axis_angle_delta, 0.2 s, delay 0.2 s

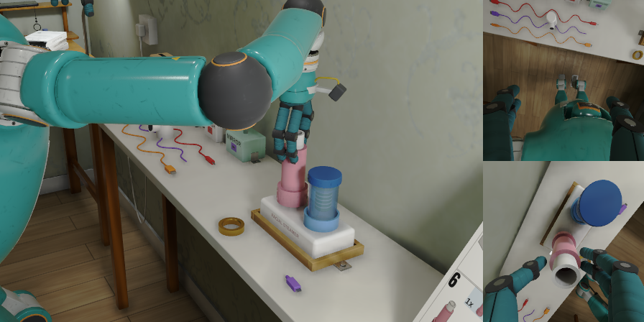R 490 -368 159, -2 0 -100, -90 -44 1, 50, tips 0 -34 145, 12 32 146, -12 33 147. L 290 91 368, 1 0 -100, 0 -100 0, 126, tips 0 75 145, 12 -74 147, -12 -74 147. Camera -170 -1062 572, 56 72 -42, 79 -61 1

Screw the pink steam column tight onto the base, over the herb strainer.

right position: -0.1 0.1 0.0; rotation: 0.00 0.00 1.00 49.9; gripper: 5.0; thumb: 0.0 0.0 0.0; index: 0.0 0.0 0.0
left position: 0.0 0.0 0.0
